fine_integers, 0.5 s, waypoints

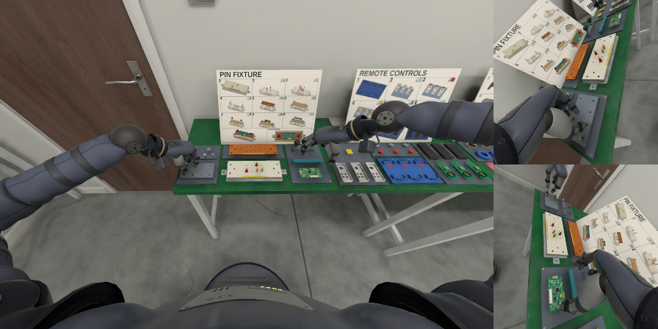R 498 -242 916, 0 0 -100, 56 83 0, 74, tips 15 2 125, 23 91 125, 7 91 125, -10 40 66, -22 39 59. L 482 200 876, 0 0 -100, -72 70 0, 7, tips 15 -31 125, 16 -62 126, 6 -44 74, -10 -40 66, -22 -39 59. Base. Head 0 52. Camera 125 0 1347, 62 0 -79, 0 -100 0
49775,-24244,91624,9276,30013,22,7410,1520,204,12473,2339,9113,12548,673,9114,12534,-965,4020,6582,-2154,3937,5936,48207,19971,87567,12254,-28898,30,675,1474,-3107,12460,1566,-6204,12585,608,-4360,7403,-1019,-4047,6572,-2162,-3851,5947,0,0,0,1,9079

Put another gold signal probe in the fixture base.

49784,-24238,91640,9273,30010,15,7395,1526,157,12421,2286,9125,12544,675,9093,12533,-966,4025,6566,-2141,3937,5931,48180,20783,86542,12254,-28891,-11,681,1488,-3144,12460,1555,-6239,12588,576,-4357,7415,-1023,-4047,6559,-2132,-3854,5948,-1,1,4,-24,9076
